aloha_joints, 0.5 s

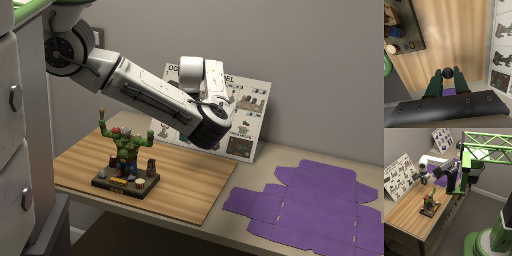R joints 90 59 -84 96 -120 98 -68, 696 -279 992, 1 0 -100, 94 -35 1, 28. Torso joints 572. Base. Camera -626 -253 1651, 90 -3 -43, 0 -100 7
[1.571, 1.034, -1.460, 1.674, -2.103, 1.711, -1.179, 0.30, 0.572, 0.000, 0.000, 0.000]

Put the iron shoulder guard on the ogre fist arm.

[1.612, 1.179, -1.552, 1.929, -1.934, 1.717, -0.926, 0.26, 0.572, 0.000, 0.000, 0.000]
